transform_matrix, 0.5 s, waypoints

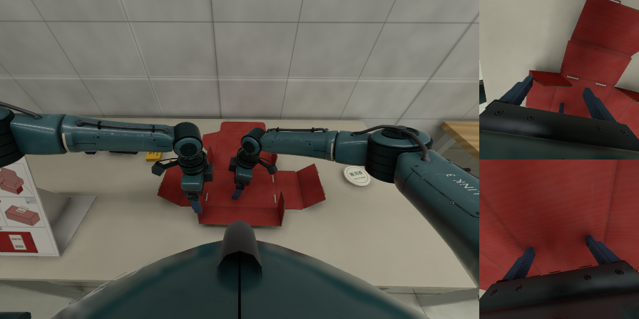R 493 12 17, 1 26 -97, -100 4 0, 99. L 410 115 83, -2 0 -100, 100 -1 -2, 97. Base. Head 0 48. Camera 104 -1 571, 67 0 -74, 0 -100 0
right matrix: -0.038 -0.999 0.010 0.493 -0.964 0.039 0.262 0.012 -0.262 0.000 -0.965 0.017; gripper: 0.099
left matrix: 0.014 1.000 -0.023 0.410 1.000 -0.014 0.002 0.115 0.002 -0.023 -1.000 0.083; gripper: 0.097
base: 0.000 0.000 0.000
head: 0.000 0.838

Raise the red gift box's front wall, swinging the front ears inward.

right matrix: -0.037 -0.999 0.001 0.491 -0.965 0.036 0.260 0.012 -0.260 0.009 -0.966 -0.001; gripper: 0.100
left matrix: 0.009 1.000 -0.013 0.478 1.000 -0.009 0.001 0.113 0.000 -0.013 -1.000 0.089; gripper: 0.095
